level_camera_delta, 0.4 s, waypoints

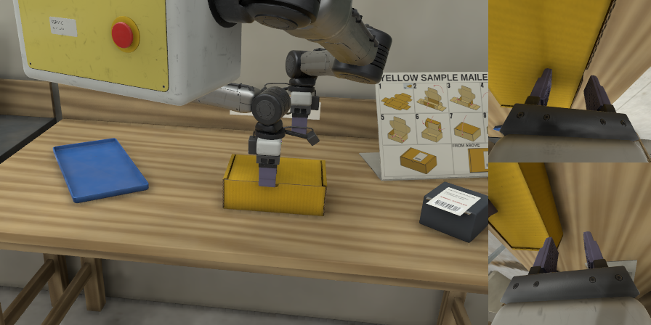R 157 473 1282, -2 98 -21, 10 21 97, 45. L 68 518 1093, 0 100 1, -10 1 -99, 56. Base. Camera 608, 1 41 91, 100 -2 0

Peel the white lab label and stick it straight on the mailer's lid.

R536487437533511485487 L493461525499500500460 B500500500
